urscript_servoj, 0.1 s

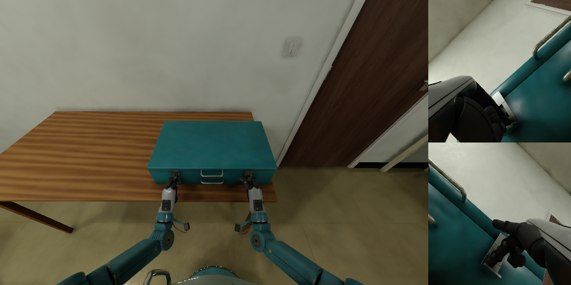R joints 8 16 -48 63 -122 -63 147, 473 -153 72, 94 4 -35, 35 0 94, 0, tips 55 86 90, 23 42 123, 6 44 74. L joints 10 16 -49 57 -125 -67 152, 477 171 71, 95 -4 -30, -30 0 -95, 0, tips 21 -44 80, 17 -48 124, 6 -44 75. Torso joints 380. Base. Head 0 46. Camera 126 0 677, 70 0 -72, 0 -100 0
servoj([0.1419, 0.2789, -0.8439, 1.1020, -2.1367, -1.0954, 2.5628]) # right
rq_move(255) # right
set_thumb([0.055, 0.086, 0.090]) # right
set_index([0.023, 0.042, 0.123]) # right
set_middle([0.006, 0.044, 0.074]) # right
servoj([0.1780, 0.2815, -0.8560, 1.0028, -2.1775, -1.1778, 2.6526]) # left
rq_move(255) # left
set_thumb([0.021, -0.044, 0.080]) # left
set_index([0.017, -0.048, 0.124]) # left
set_middle([0.006, -0.044, 0.075]) # left
set_torso([0.380])
set_base([0.000, 0.000, 0.0000])
set_head([0.0003, 0.7970])

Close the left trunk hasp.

servoj([0.1467, 0.2766, -0.8420, 1.0956, -2.1325, -1.0912, 2.5618]) # right
set_thumb([0.031, 0.046, 0.080]) # right
set_index([0.015, 0.034, 0.118]) # right
set_middle([0.006, 0.043, 0.074]) # right
servoj([0.1834, 0.2796, -0.8565, 0.9961, -2.1769, -1.1766, 2.6553]) # left
set_index([0.016, -0.051, 0.125]) # left
set_head([0.0003, 0.7957])
